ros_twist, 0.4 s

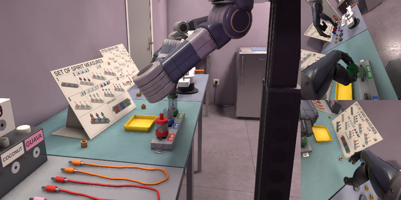R 393 -268 183, 0 0 -100, 82 57 0, 53, tips 15 13 124, 24 80 125, 6 81 125, -10 40 66, -22 39 59. L 300 -33 124, 0 1 -100, -30 95 1, 36, tips 16 -21 124, 24 -72 125, 6 -72 125, -10 -40 58, -21 -40 53. Base. Camera 98 1115 447, 24 -93 -28, -97 -24 -4

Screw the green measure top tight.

right_twist: {linear: {x: 0.000, y: 0.000, z: 0.000}, angular: {x: 0.00, y: 0.00, z: 0.00}}
right_gripper: {position: 0.053}
right_thumb: {thumb_x: 0.000, thumb_y: 0.000, thumb_z: 0.000}
right_index: {index_x: 0.000, index_y: 0.000, index_z: 0.000}
right_middle: {middle_x: 0.000, middle_y: 0.000, middle_z: 0.000}
right_ring: {ring_x: 0.000, ring_y: 0.000, ring_z: 0.000}
right_little: {little_x: 0.000, little_y: 0.000, little_z: 0.000}
left_twist: {linear: {x: -0.002, y: -0.002, z: 0.003}, angular: {x: -0.02, y: 0.01, z: -1.24}}
left_gripper: {position: 0.021}
left_thumb: {thumb_x: 0.000, thumb_y: 0.000, thumb_z: 0.000}
left_index: {index_x: 0.000, index_y: 0.000, index_z: 0.000}
left_middle: {middle_x: 0.000, middle_y: 0.000, middle_z: 0.000}
left_ring: {ring_x: 0.000, ring_y: 0.000, ring_z: 0.000}
left_little: {little_x: -0.001, little_y: -0.003, little_z: -0.004}
cmd_vel: {linear: {x: 0.000, y: 0.000}, angular: {z: 0.000}}
